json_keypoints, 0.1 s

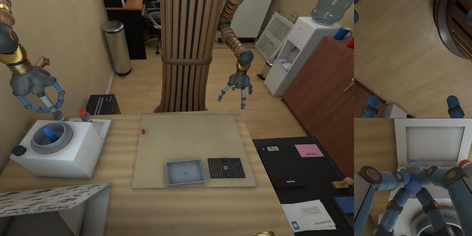R 549 -606 981, 0 0 -100, 74 67 0, 22, tips 0 -21 178, 21 0 178, 0 21 179, -21 0 179. L 201 323 752, 0 11 -99, 20 -97 -10, 195, tips 0 110 179, 110 0 179, 0 -110 179, -110 0 179. Base. Camera 1036 -111 1492, -65 4 -76, 1 100 4
{"right": {"points": [549.3, -605.9, 1101.2, 533.6, -620.4, 981.3, 564.8, -591.9, 981.2], "thumb": [0.0, -21.1, 178.4], "index": [21.1, -0.2, 178.2], "middle": [0.2, 20.7, 178.9], "ring": [-20.9, -0.3, 178.9]}, "left": {"points": [200.9, 309.8, 871.0, 222.6, 217.7, 740.4, 178.7, 427.3, 762.9], "thumb": [0.0, 109.8, 178.8], "index": [109.8, 0.0, 178.8], "middle": [0.0, -109.8, 178.8], "ring": [-109.8, 0.0, 178.8]}, "base": [0.0, 0.0, 0.000]}

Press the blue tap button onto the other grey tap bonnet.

{"right": {"points": [549.2, -605.9, 1095.9, 539.3, -615.2, 975.9, 559.1, -597.2, 975.9], "thumb": [0.0, -12.8, 174.2], "index": [9.7, -0.1, 172.1], "middle": [-0.8, 7.6, 171.9], "ring": [-7.8, -0.4, 171.9]}, "left": {"points": [200.8, 309.9, 871.0, 222.4, 217.7, 740.5, 178.6, 427.4, 762.9]}, "base": [0.0, -0.1, 0.000]}
